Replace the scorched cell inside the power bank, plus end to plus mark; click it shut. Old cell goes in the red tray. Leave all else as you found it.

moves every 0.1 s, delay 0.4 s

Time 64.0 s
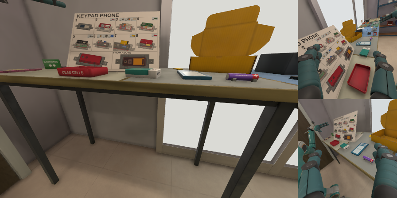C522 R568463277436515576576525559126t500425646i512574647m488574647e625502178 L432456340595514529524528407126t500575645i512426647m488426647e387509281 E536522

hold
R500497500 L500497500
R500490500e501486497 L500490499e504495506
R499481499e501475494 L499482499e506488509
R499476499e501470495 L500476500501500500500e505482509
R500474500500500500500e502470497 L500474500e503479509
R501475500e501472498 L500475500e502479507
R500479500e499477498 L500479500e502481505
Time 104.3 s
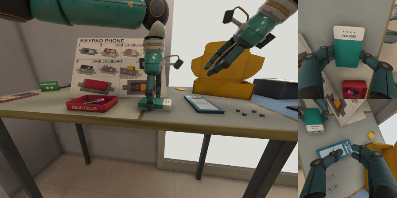C518 R556501333459577549542469585019t500481645i512518646m488517646e635459254 L506526325500600503478503402054t500536645i512465646m488465646e434465307 E504518

hold
hold
hold
hold
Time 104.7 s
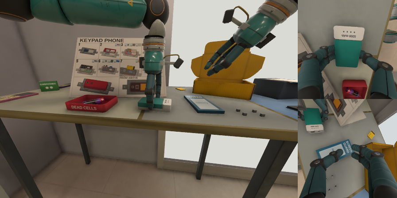C518 R556501333459577549542469585019t500481645i512518646m488517646e635459254 L506526325499600503478502402054t500536645i512465646m488465646e434465307 E504518

hold
L500499500
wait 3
L500502499t500481496i500515498m500515498
L500504499t500501500i500501500m500501500
L500504500t500502500i500499500m500499500
Lt500502500i500498500m500498500
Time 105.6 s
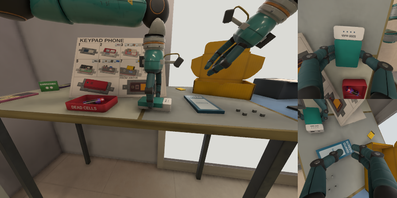C518 R556501333459577549542469585019t500481645i512518646m488517646e635459254 L506525325499600503478502402054t500536645i512465646m488465646e434465307 E504518

L500501500t500502500i500497500m500497500
L499499500t500505500i500494500m500494500
L499491500t500506501
L499482500501500498500t500503501
L495472503504499491500
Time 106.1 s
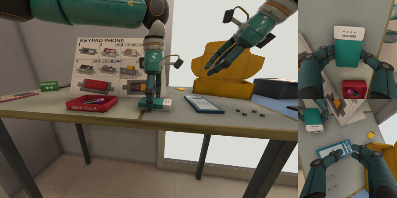C518 R556501333459577549542469585019t500481645i512518646m488517646e635459254 L506526325499600503478503402060t500540645i512462647m488462647e434465307 E504518

L489467508507497482500
L481468513510496475500
L476473517511495471500
L476477517510496472500
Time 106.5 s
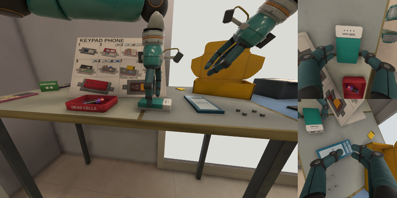C518 R556501333459577549542469585019t500481645i512518646m488517646e634459254 L505519325505600505479506403070t500544646i512458647m488457647e429462306 E504518

L478480516509497476500e448505468
L485485511506498483500e466502476
L491490507504499489500e480501484
L497496503
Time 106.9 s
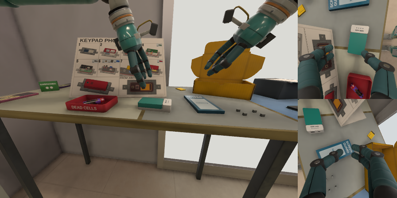C518 R556501333459577549542469585019t500481645i512518646m488517646e635459254 L497506332543588522492528404069t500544646i512457647m488457647e402463296 E504518

L499499501
L500501500
hold
hold
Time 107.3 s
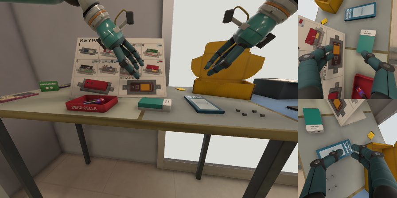C518 R556501333459577549542468585019t500481645i512518646m488517646e635459254 L493501336557577529500535406069t500544646i512457647m488457647e392464288 E504518

hold
hold
hold
hold
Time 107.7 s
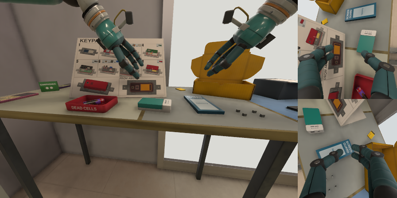C518 R556501333459577549542469585019t500481645i512518646m488517646e635459254 L493501336557577528500535406069t500544646i512457647m488457647e392464288 E504518

hold
hold
hold
hold
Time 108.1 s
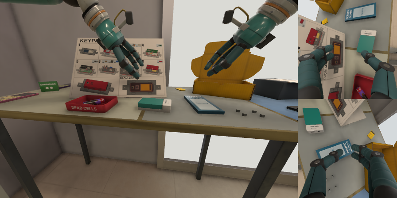C518 R556501333459577549542469585019t500481645i512518646m488517646e635459254 L493501336557577528500535406069t500544646i512457647m488457647e392464288 E504518

done
